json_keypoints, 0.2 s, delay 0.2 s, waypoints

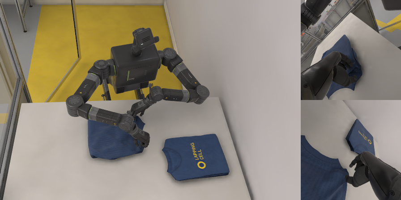R 548 -116 858, 12 -10 -99, 32 95 -5, 17, tips 15 24 124, 15 69 125, 7 44 74, -10 40 66, -21 39 60. L 325 -67 848, 5 -2 -100, 15 99 -1, 30, tips 15 -24 124, 21 -69 126, 4 -69 125, -13 -70 122, -28 -72 109. Base. Camera 1491 -526 2465, -59 27 -76, 33 94 8
{"right": {"points": [533.8, -104.2, 976.6, 542.0, -133.2, 859.0, 553.8, -98.3, 857.0], "thumb": [14.8, 24.4, 124.2], "index": [15.0, 69.1, 125.2], "middle": [6.5, 43.5, 73.8], "ring": [-9.6, 40.4, 66.3], "little": [-21.2, 39.0, 59.9]}, "left": {"points": [319.1, -64.9, 968.2, 328.7, -42.9, 848.0, 321.2, -92.1, 848.7], "thumb": [15.1, -24.4, 124.3], "index": [20.9, -68.9, 125.5], "middle": [3.6, -69.4, 124.9], "ring": [-12.8, -69.8, 121.8], "little": [-27.5, -71.5, 109.2]}, "base": [0.0, 0.0, 0.000]}

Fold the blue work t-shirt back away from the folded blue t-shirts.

{"right": {"points": [533.7, -104.2, 976.6, 542.1, -132.9, 859.0, 553.7, -98.7, 857.0], "thumb": [15.0, 24.3, 124.2], "index": [14.8, 69.6, 125.2], "middle": [6.5, 43.5, 73.9], "ring": [-9.6, 40.4, 66.4], "little": [-21.1, 38.6, 59.8]}, "left": {"points": [319.1, -70.2, 961.2, 326.8, -49.6, 840.6, 319.7, -99.1, 842.1], "thumb": [15.2, -24.2, 124.4], "index": [20.9, -69.0, 125.5], "middle": [3.7, -69.5, 124.9], "ring": [-12.7, -69.8, 121.7], "little": [-27.6, -71.7, 109.2]}, "base": [0.0, 0.1, 0.000]}
